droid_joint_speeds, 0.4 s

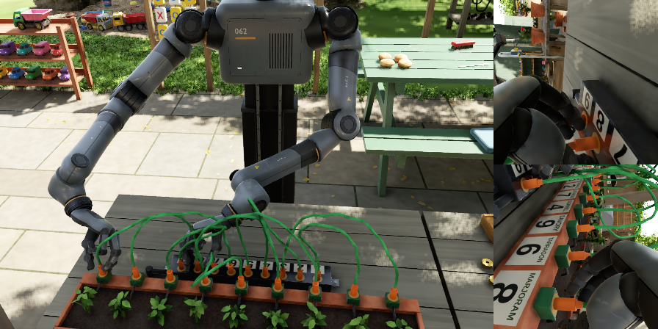R joints 24 46 -13 68 100 -51 -118, 684 -367 132, 70 2 -71, 10 99 12, 28, tips 17 24 123, 25 69 125, 6 70 124, -13 40 69. L joints 32 9 -58 72 41 -22 -67, 587 -151 56, 69 -21 -69, 22 97 -7, 29, tips 17 -24 124, 26 -69 125, 6 -70 125, -13 -40 67. Torso joints 755. Base. Camera 1343 85 879, -82 -10 -56, -10 99 -4

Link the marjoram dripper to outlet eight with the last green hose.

[0.00, 0.00, 0.00, 0.01, 0.00, 0.00, 0.00, 0.73, 0.000, 0.003, 0.001, -0.001, -0.002, -0.001, 0.000, -0.003, 0.001, 0.001, 0.002, -0.003, -0.08, 0.03, 0.03, 0.13, -0.11, -0.06, 0.05, 0.72, 0.000, 0.000, 0.000, 0.000, 0.000, 0.000, 0.000, 0.003, 0.000, 0.000, 0.000, 0.000, 0.000, 0.000, 0.000, 0.000]
